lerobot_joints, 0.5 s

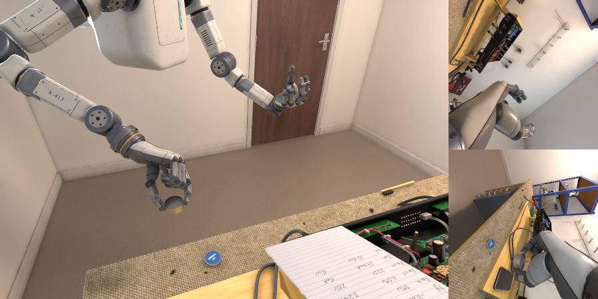R joints -48 54 11 112 8 -11 -8, 348 -380 164, 49 -45 -75, 73 68 6, 21, tips 15 22 124, 16 71 126, 7 45 63, -10 43 56, -22 42 51. L joints 19 5 0 41 142 -88 36, 473 105 326, 4 -31 95, -68 69 25, 54, tips 15 -12 125, 24 -81 125, 6 -82 126, -10 -40 66, -21 -39 60. Torso joints 807. Camera 632 -696 533, -39 76 -51, 89 45 -1
{"right_j1.pos": -47.9, "right_j2.pos": 54.0, "right_j3.pos": 11.1, "right_j4.pos": 111.5, "right_j5.pos": 8.2, "right_j6.pos": -11.2, "right_j7.pos": -8.2, "right_grip.pos": 22, "right_thumb_x.pos": 15.3, "right_thumb_y.pos": 21.6, "right_thumb_z.pos": 124.4, "right_index_x.pos": 15.9, "right_index_y.pos": 71.1, "right_index_z.pos": 125.6, "right_middle_x.pos": 6.6, "right_middle_y.pos": 44.6, "right_middle_z.pos": 63.2, "right_ring_x.pos": -10.3, "right_ring_y.pos": 43.1, "right_ring_z.pos": 55.6, "right_little_x.pos": -22.1, "right_little_y.pos": 42.3, "right_little_z.pos": 50.8, "left_j1.pos": 19.4, "left_j2.pos": 5.2, "left_j3.pos": -0.4, "left_j4.pos": 40.8, "left_j5.pos": 142.0, "left_j6.pos": -87.8, "left_j7.pos": 35.8, "left_grip.pos": 56, "left_thumb_x.pos": 15.1, "left_thumb_y.pos": -12.3, "left_thumb_z.pos": 124.8, "left_index_x.pos": 23.6, "left_index_y.pos": -81.2, "left_index_z.pos": 125.4, "left_middle_x.pos": 6.5, "left_middle_y.pos": -81.8, "left_middle_z.pos": 125.9, "left_ring_x.pos": -9.9, "left_ring_y.pos": -40.2, "left_ring_z.pos": 66.0, "left_little_x.pos": -21.1, "left_little_y.pos": -39.0, "left_little_z.pos": 59.8, "t1.pos": 807.0}

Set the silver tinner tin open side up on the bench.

{"right_j1.pos": -42.7, "right_j2.pos": 44.6, "right_j3.pos": 7.4, "right_j4.pos": 86.4, "right_j5.pos": 2.0, "right_j6.pos": 7.3, "right_j7.pos": -13.3, "right_grip.pos": 6, "right_thumb_x.pos": 15.7, "right_thumb_y.pos": 33.4, "right_thumb_z.pos": 122.3, "right_index_x.pos": 17.0, "right_index_y.pos": 59.3, "right_index_z.pos": 123.3, "right_middle_x.pos": 6.6, "right_middle_y.pos": 44.1, "right_middle_z.pos": 63.6, "right_ring_x.pos": -10.6, "right_ring_y.pos": 43.4, "right_ring_z.pos": 55.5, "right_little_x.pos": -21.5, "right_little_y.pos": 41.8, "right_little_z.pos": 51.2, "left_j1.pos": 20.2, "left_j2.pos": 7.3, "left_j3.pos": 0.7, "left_j4.pos": 37.6, "left_j5.pos": 142.6, "left_j6.pos": -91.3, "left_j7.pos": 36.2, "left_grip.pos": 56, "left_thumb_x.pos": 15.1, "left_thumb_y.pos": -11.9, "left_thumb_z.pos": 124.8, "left_index_x.pos": 23.6, "left_index_y.pos": -81.4, "left_index_z.pos": 125.4, "left_middle_x.pos": 6.4, "left_middle_y.pos": -82.1, "left_middle_z.pos": 125.8, "left_ring_x.pos": -10.0, "left_ring_y.pos": -40.3, "left_ring_z.pos": 66.0, "left_little_x.pos": -20.9, "left_little_y.pos": -38.9, "left_little_z.pos": 59.8, "t1.pos": 807.0}
